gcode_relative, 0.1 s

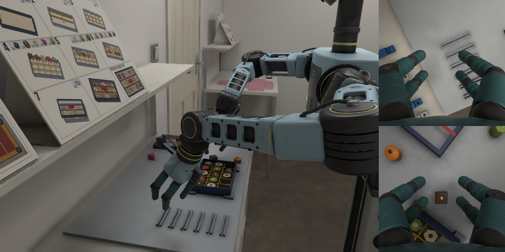R 436 -169 884, 27 -33 -90, -78 -63 0, 48, tips 19 -32 131, 19 32 131, -19 32 131, -19 -31 131. L 461 312 943, 38 -18 -91, -42 -91 1, 48, tips 19 32 131, 19 -32 131, -19 -32 131, -19 32 131. Base. Camera 250 999 1364, 22 -92 -32, -97 -23 1

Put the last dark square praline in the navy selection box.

T1 G91 G1 X0.9 Y0.8 Z-6.4 A0.5 B0.2 C-0.1 S41.8
T1 M100 (thumb) 0.0 5.1 0.0
T1 M100 (index) 0.0 -5.1 0.1
T1 M100 (middle) 0.0 -4.7 -0.3
T1 M100 (ring) 0.0 4.9 -0.2
T2 G91 G1 X0.0 Y0.0 Z0.0 A0.0 B0.0 C0.0 S48.3
